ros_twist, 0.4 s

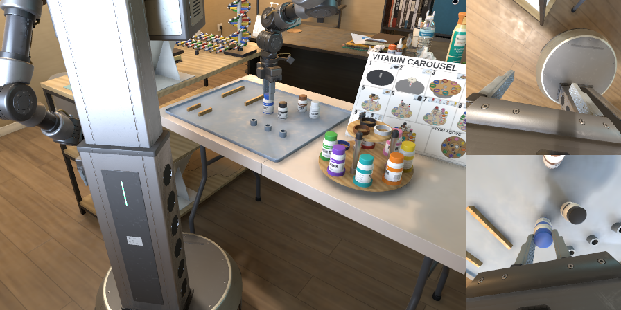R 470 -322 802, 0 0 -100, -81 -59 0, 34. L 95 248 584, 8 -3 -100, -13 -99 2, 110. Base. Camera -934 -457 1373, 84 17 -51, 18 -98 -3

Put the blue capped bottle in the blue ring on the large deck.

right_twist: {linear: {x: -0.017, y: -0.012, z: 0.110}, angular: {x: 0.00, y: 0.00, z: -0.07}}
right_gripper: {position: 0.027}
left_twist: {linear: {x: 0.000, y: 0.000, z: 0.000}, angular: {x: 0.00, y: 0.00, z: 0.00}}
left_gripper: {position: 0.110}
cmd_vel: {linear: {x: 0.000, y: 0.000}, angular: {z: 0.000}}
